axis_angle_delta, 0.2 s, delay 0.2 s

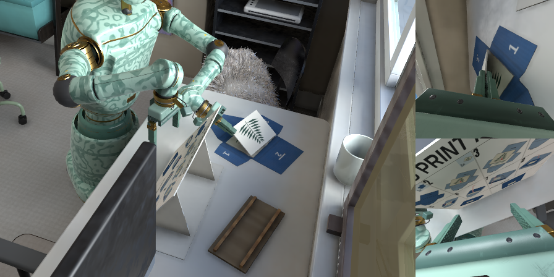R 578 -356 244, 0 0 -100, 0 -100 0, 110. L 662 -26 69, 87 16 -47, -49 7 -87, 3. Base. Camera 1115 -1160 1065, -33 68 -65, 86 50 9

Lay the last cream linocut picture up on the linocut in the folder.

right position: 0.0 0.0 0.0
left position: -0.3 0.0 -1.4; rotation: 0.19 0.98 0.00 7.7; gripper: 3.2
base: 0.0 0.0 0.0
